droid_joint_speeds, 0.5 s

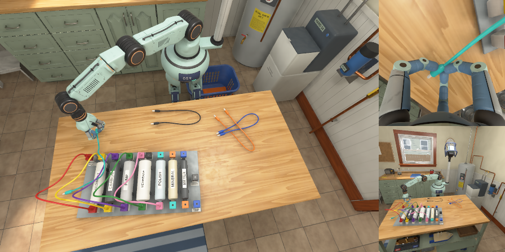R joints 56 73 31 15 72 3, 419 -573 37, 14 8 -99, 45 -89 -1, 10, tips 0 -16 132, 9 8 131, -6 9 130. Torso joints 304. Base. Camera 884 -197 937, -42 12 -90, 19 98 4

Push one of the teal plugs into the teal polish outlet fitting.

[0.01, -0.31, 0.45, 0.17, -0.21, 0.03, 1.00, 0.000, 0.000, 0.000, -0.002, -0.001, -0.002, 0.000, 0.000, 0.000, 0.000, 0.000, 0.000, 0.000]
